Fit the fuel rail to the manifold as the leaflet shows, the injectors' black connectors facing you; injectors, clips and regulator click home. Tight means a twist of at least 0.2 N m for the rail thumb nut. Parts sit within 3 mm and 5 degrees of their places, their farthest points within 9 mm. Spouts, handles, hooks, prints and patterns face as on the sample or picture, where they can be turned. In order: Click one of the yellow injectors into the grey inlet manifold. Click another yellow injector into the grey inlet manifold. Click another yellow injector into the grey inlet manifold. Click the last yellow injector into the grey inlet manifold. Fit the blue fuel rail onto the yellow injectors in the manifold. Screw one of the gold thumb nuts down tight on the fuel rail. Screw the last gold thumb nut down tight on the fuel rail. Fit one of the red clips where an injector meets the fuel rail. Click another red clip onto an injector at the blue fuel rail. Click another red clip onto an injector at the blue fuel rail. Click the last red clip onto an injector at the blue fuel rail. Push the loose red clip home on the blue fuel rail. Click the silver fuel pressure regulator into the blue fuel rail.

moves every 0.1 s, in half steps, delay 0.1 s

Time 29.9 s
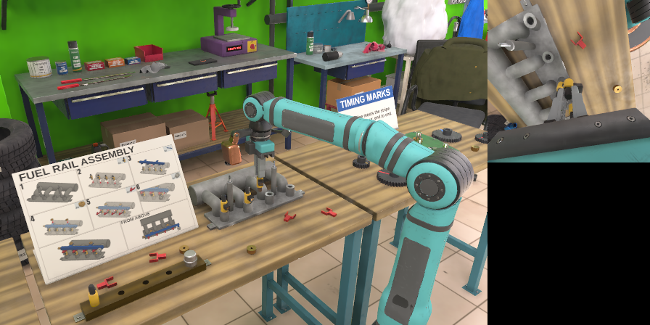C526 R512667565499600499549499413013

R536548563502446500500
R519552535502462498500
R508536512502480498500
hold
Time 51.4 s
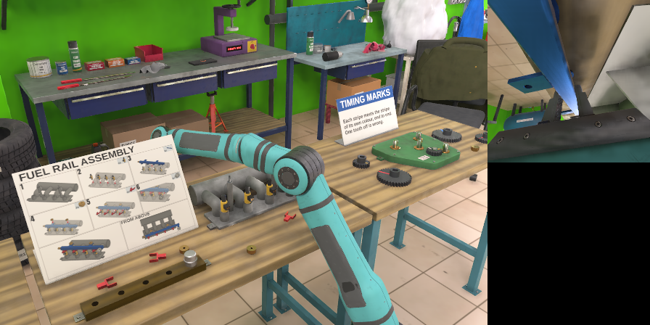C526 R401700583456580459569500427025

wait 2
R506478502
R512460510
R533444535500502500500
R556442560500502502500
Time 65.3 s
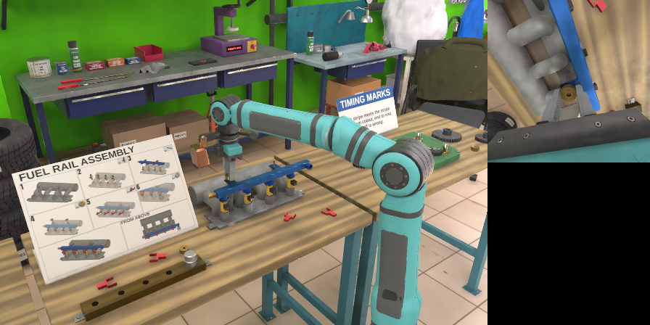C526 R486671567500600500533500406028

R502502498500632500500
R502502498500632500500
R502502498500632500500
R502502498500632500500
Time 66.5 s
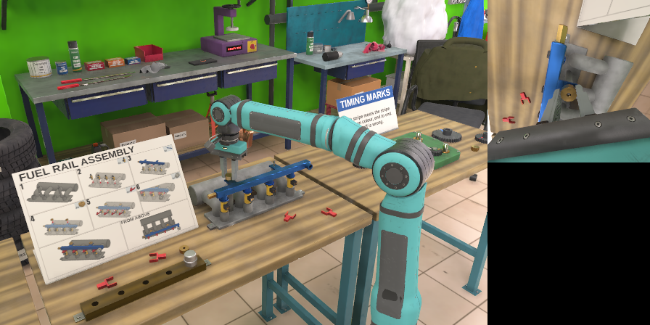C526 R486671567500600500417500556028

R502502498500632500500
R502502498500632500500
R502502498500632500500
R502502498500626500500
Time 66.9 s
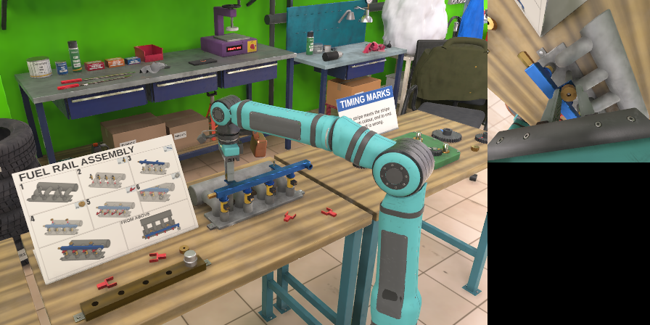C526 R486671567500600500485500599028

R502500498500586500500
R502500498500542500500
hold
hold
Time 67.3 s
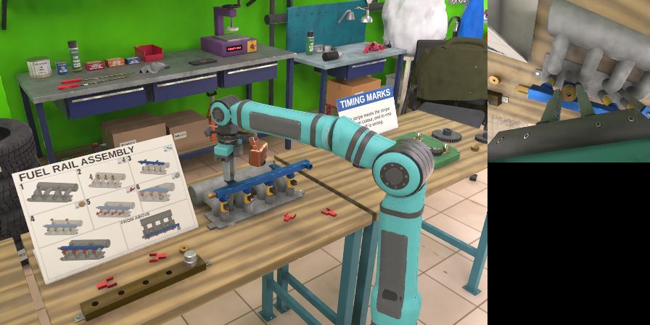C526 R486671567500600500542500591028

hold
R502502498500498500510
R502502498500490500500
R502500498500452500500
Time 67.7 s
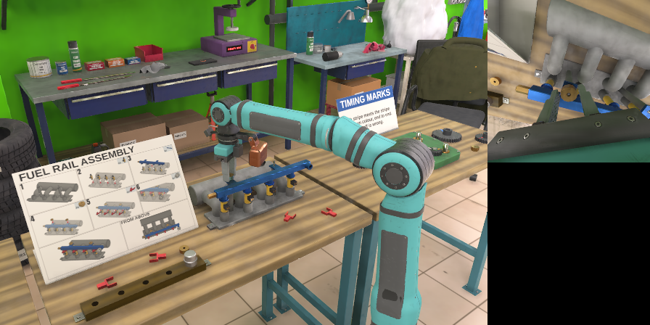C526 R486671567500600500542500591038

R502496500500410500500
R502496500500382500500
R502498500500374500500
R502498498500372500500
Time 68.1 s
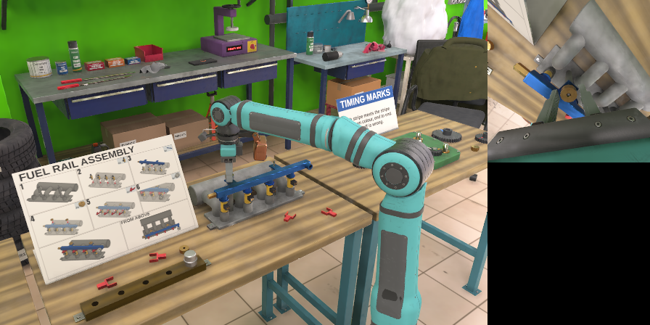C526 R486671567500600500488500599038

R502498498500372500500
R502498498502372500500
R502498498502372502500
R502498498500370502500
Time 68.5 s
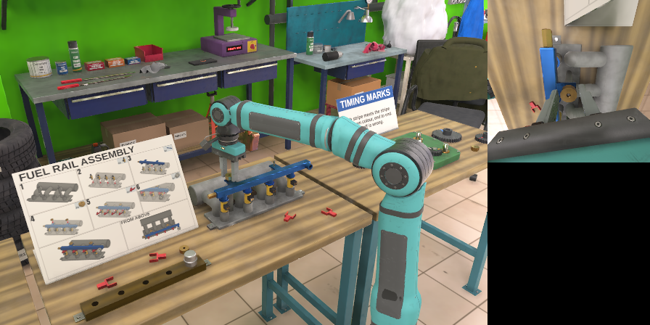C526 R486672567500600500420500560038

R502496500500370500500
R502498500500372500500
R502498500500372500500
R504498498500372500500
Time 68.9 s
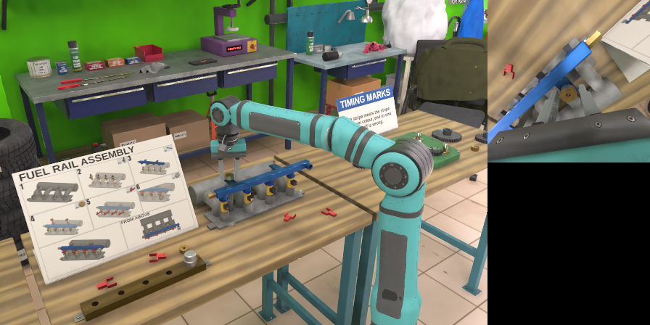C526 R486672567500600500402500482038

R502496498500372502500
R502496498500372502500
R502498500500372502500
R502498500500372500500
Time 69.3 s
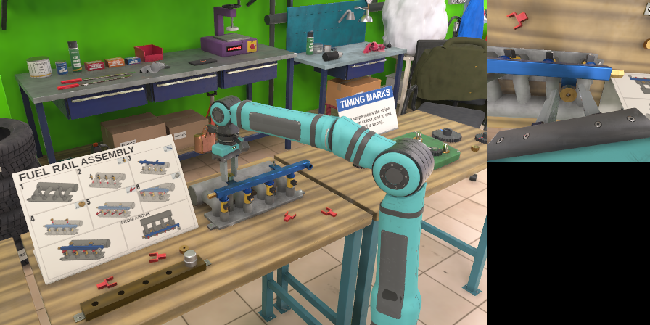C526 R486671567500600500446500416038

R502498500500372500500
R502498498500372500500
R502498498500372500500
R502498498500370500500
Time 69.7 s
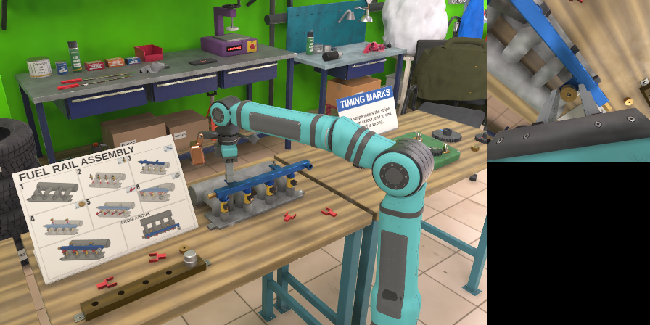C526 R486672567500600500524500403038

R502498500500370500500
R502498500500372500500
R502496500500372500500
R502496498500372500500
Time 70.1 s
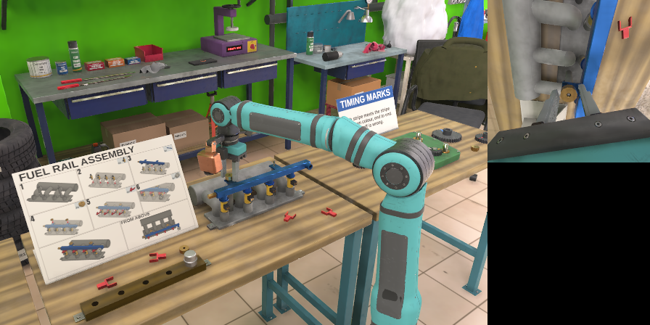C526 R486672567500600500587500451038

R502498498500372500500
R502498498500372500500
R502498500500378498500
R502496500500414498500
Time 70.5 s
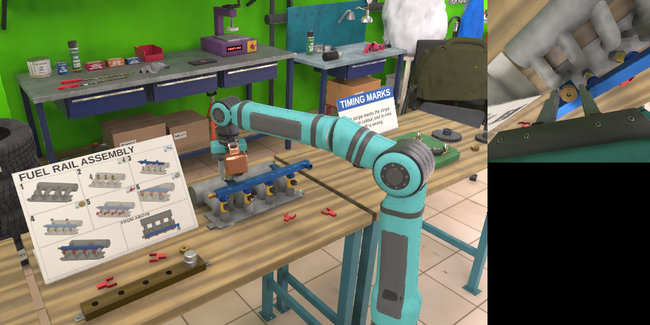C526 R486672567499600500596501530038

R502498500500456500462
R502498498500486500500
R502498498500502500500
R502498498500544500500
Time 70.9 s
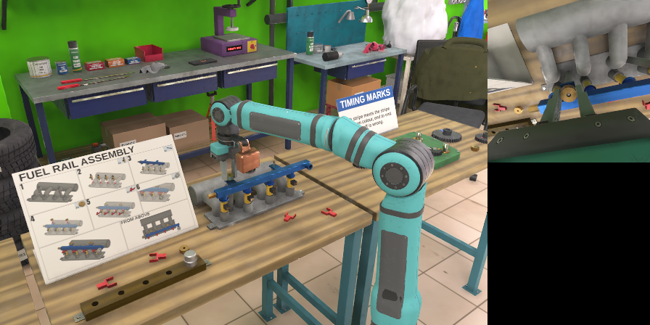C526 R486671567500600500583500556028

R502498498500588500500
R502498498500620500500
R502498498500628500500
R502498498500628500500
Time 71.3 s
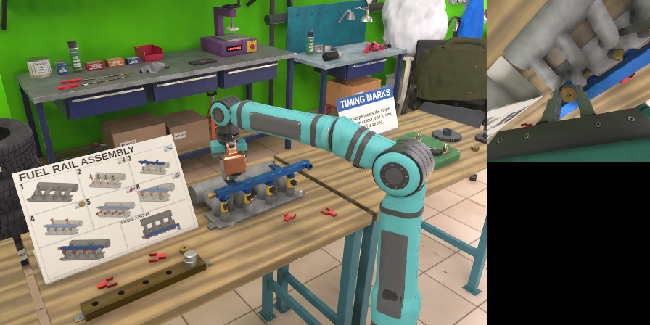C526 R486671567500600500600500505028

R502498498500628500500
R502498498500630500500
R502498498500630500500
R502498498500630500500
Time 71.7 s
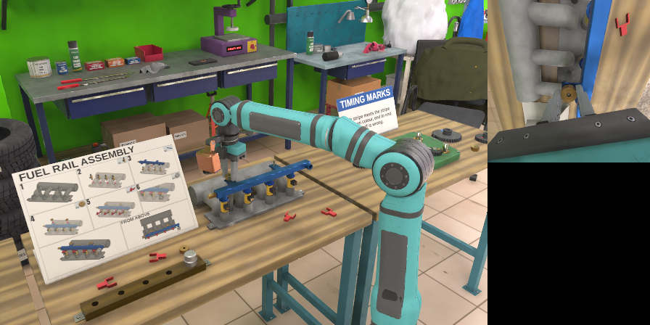C526 R486671567500600500572500430028

R502498498500630500500
R502498498500630500500
R502498498500630500500
R502498498500630500500
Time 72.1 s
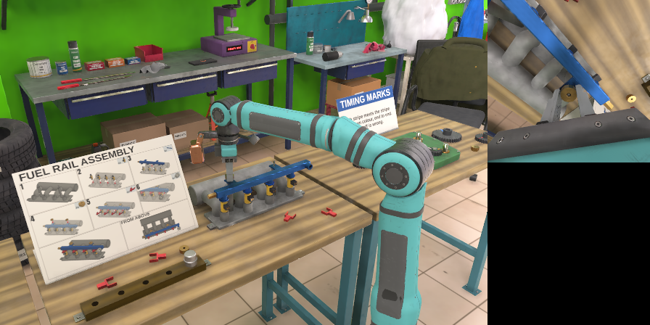C526 R486671567500600500497500400028

R502498498500630500500
R502498498500630500500
R502498498500628500500
R502498498500628500500
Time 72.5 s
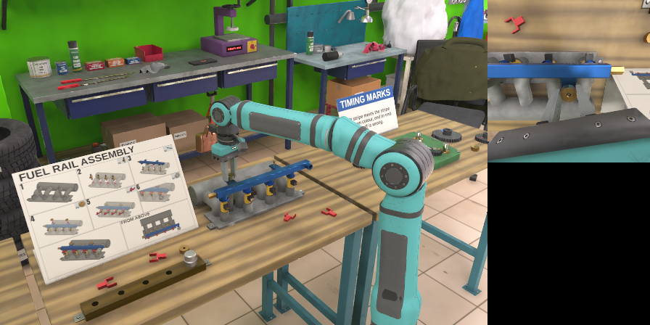C526 R486672567500600500425500434028

R502498498500630500500
R502498498500630500500
R502498498500630500500
R502498500500630500500
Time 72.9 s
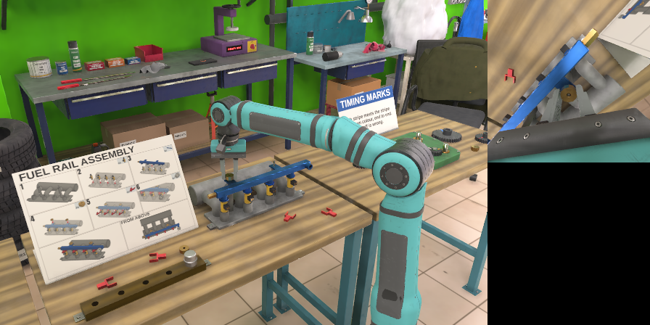C526 R486672567500600500400500510028

R502496500500630500500
R502496498500630500500
R502496498500630500500
R502496498500630500500
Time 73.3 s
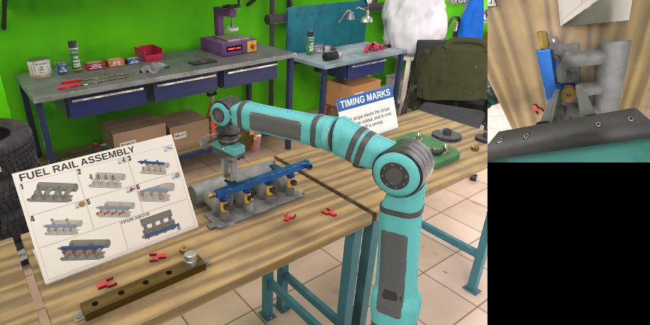C526 R486672567500600500440500580028

R502496498500628500500
R502496498500628500500
R502496498500622500500
R502496498500584500500
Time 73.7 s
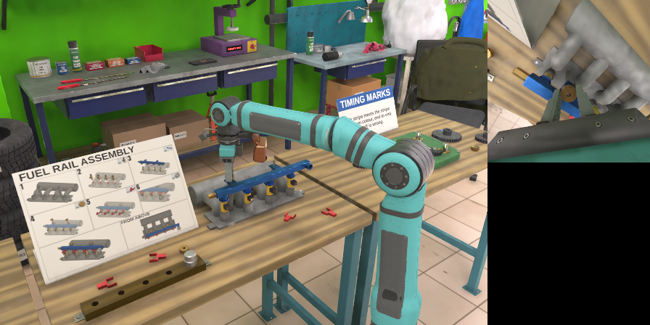C526 R486672567500600500517500599028

R502496498500540500500
R502496498500510500500
hold
hold
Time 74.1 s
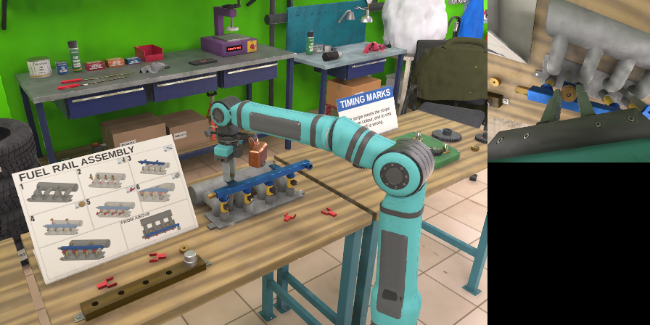C526 R486672567500600500543500590028

R502496498500498500510
R502496498500490500500
R502496498500452500500
R502498500500410500500
R502498500500380500500
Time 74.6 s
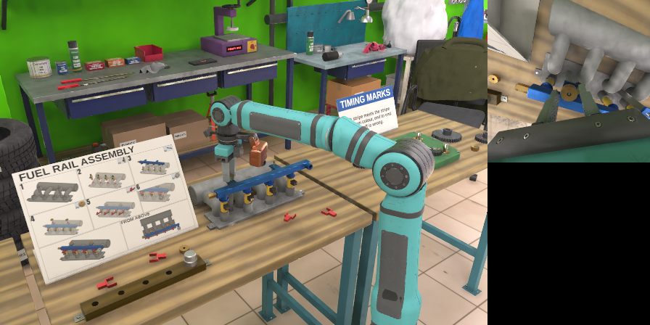C526 R486671567500600500534500594038

R502498500500372500500
R502498498500370500500
R502498498500370500500
R502498498502370500500
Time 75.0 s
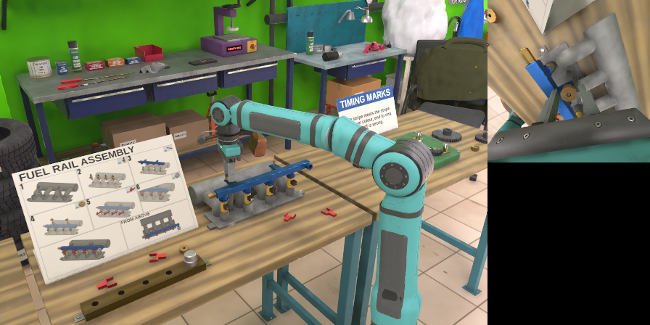C526 R486671567500600500459500591038

R502498500502372500500
R502498500500372502500
R502498500500372500500
R502498498500370500500
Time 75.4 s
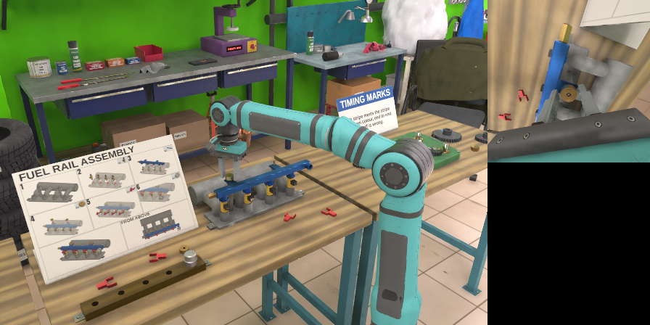C526 R486671567500600500405500532038

R502498498500370500500
R502498498500372502500
R502498500500372502500
R502498500500372502500
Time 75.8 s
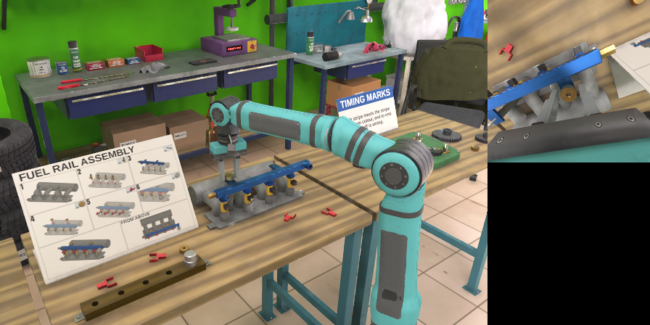C526 R486672567500600500412500452038

R502496500500370500500
R502498498500370500500
R502498498500372500500
R504498498500372500500
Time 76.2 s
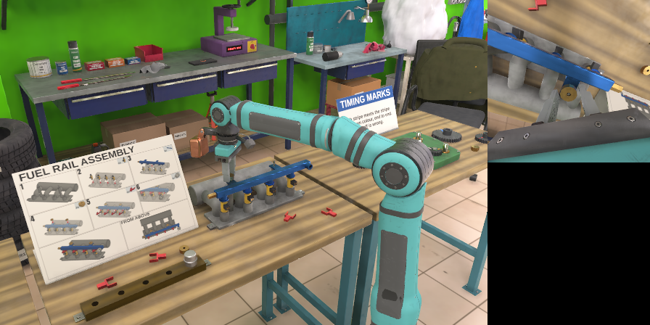C526 R486671567500600500475500403038

R502496500500372500500
R502496500500370500500
R502498500500370500500
R502498498500372500500
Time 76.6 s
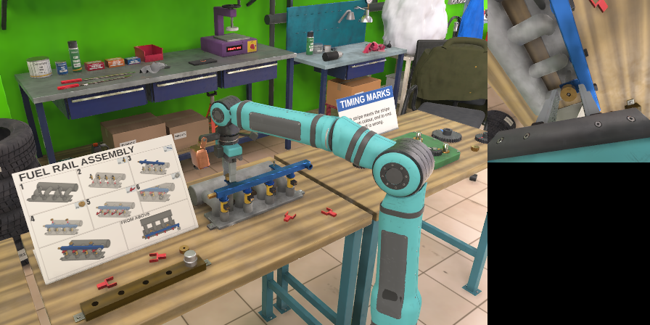C526 R486671567500600500553500416038

R502498498500372500500
R502498498500372500500
R502498500500370500500
R502498500500370498500
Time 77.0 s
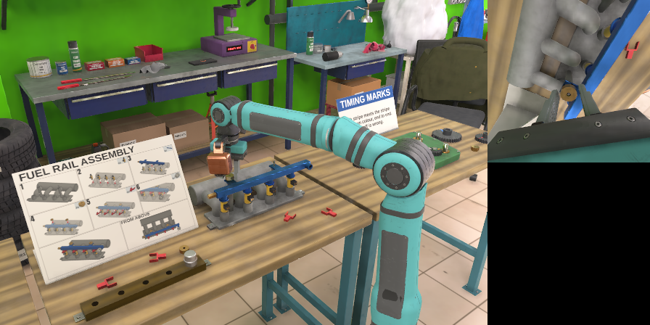C526 R486672567500600500598501481038

R502496500500378498500
R502498498500416500500
R502498498500456500462
R502498498500484500500
